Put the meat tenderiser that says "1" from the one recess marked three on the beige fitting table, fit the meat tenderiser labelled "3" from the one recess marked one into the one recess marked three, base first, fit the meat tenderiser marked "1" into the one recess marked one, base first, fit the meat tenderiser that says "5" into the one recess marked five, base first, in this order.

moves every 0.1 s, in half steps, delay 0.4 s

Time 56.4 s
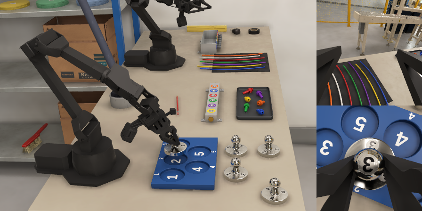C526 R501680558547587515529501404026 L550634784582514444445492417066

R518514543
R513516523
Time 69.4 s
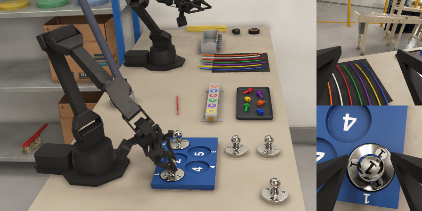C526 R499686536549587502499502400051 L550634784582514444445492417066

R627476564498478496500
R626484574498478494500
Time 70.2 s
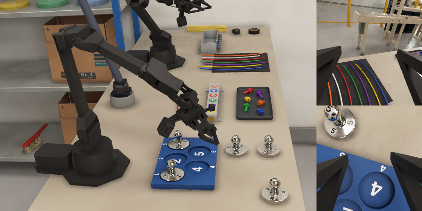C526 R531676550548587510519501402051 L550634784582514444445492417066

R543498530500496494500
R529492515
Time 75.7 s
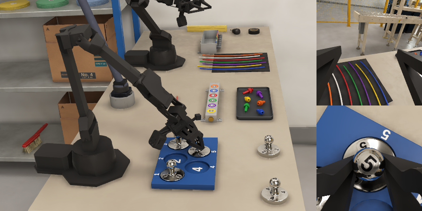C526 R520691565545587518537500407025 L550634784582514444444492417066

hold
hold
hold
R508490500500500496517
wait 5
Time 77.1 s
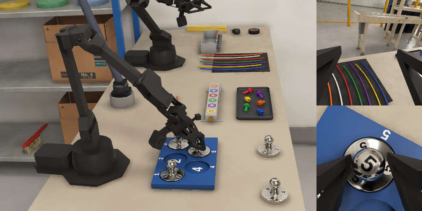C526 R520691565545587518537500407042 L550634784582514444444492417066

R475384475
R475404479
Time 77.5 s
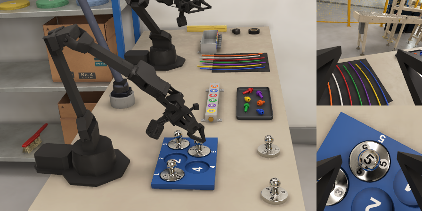C526 R518680564545587519537501407066 L550634784582514444444492417066

R500462494
hold
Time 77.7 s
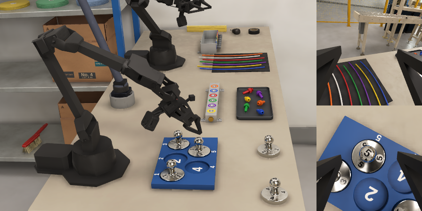C526 R515672563546587519537500407066 L550634784582514444445492417066

R510476496500502494500
hold
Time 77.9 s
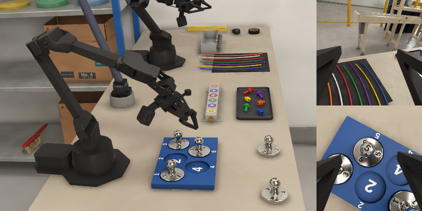C526 R512668562546587519537500407066 L550634784582514444444492417066

hold
hold
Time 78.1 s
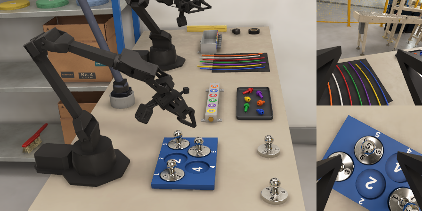C526 R512667562545587519538500407066 L550634784582514444444492417066

hold
hold
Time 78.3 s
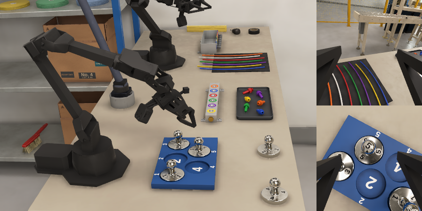C526 R512667562545587519538500407066 L550634784582514444444492417066

hold
hold
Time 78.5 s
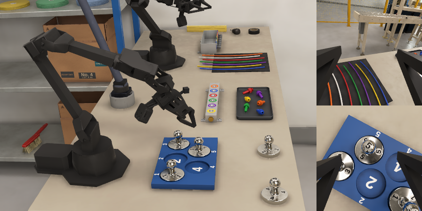C526 R511667562545587519538501407066 L550634784582514444444492417066

hold
hold
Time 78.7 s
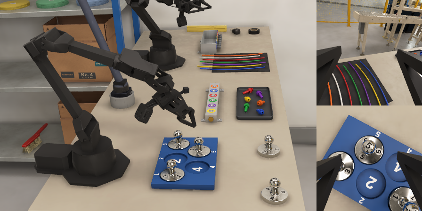C526 R511667562545587519538501407066 L550634784582514444444492417066

hold
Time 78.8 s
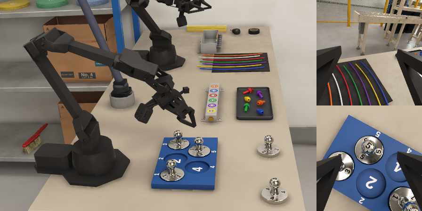C526 R511667562545587519538501407066 L550634784582514444444492417066

hold
hold
hold
hold
hold
hold
hold
hold
hold
hold
hold
hold
hold
hold
hold
hold
hold
hold
hold
hold
hold
hold
hold
hold
hold
hold
hold
hold
hold
hold
hold
hold
hold
hold
hold
hold
R510480496
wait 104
done
